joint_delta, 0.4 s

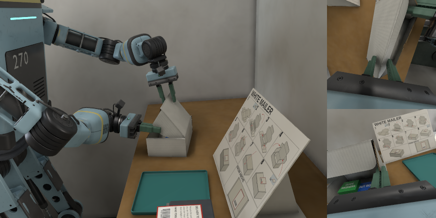R joints 51 7 -95 83 -37 -92 104, 483 -10 105, 97 -18 -16, -18 -98 -1, 2. L joints 69 24 -65 85 54 -92 -47, 530 127 165, 18 -2 -98, -97 17 -18, 30. Torso joints 512. Base. Camera 533 -913 497, -3 94 -33, 100 0 -9

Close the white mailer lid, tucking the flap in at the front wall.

R502504499508497504502501 L488510499517482523508499 B500500500
